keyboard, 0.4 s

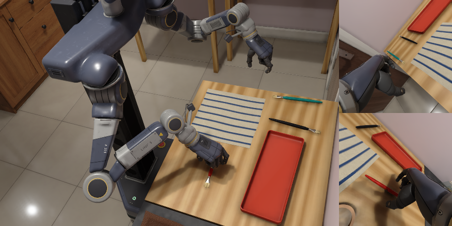R -7 992 656, 0 100 0, 94 0 -34, 44, tips 15 4 125, 15 83 119, 6 44 75, -10 40 66, -22 39 60. L 220 927 1038, 0 100 0, -72 0 69, 44, tips 15 -4 125, 15 -83 119, 6 -43 75, -10 -40 66, -22 -39 60. Base. Camera 1027, -12 73 67, 99 16 0

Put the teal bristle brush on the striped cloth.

R> f2 x20 thumb 2 15 -18 index 1 -11 -3 L> d31 f17 s26 e16 x20 thumb 1 -15 -18 index 1 11 -3
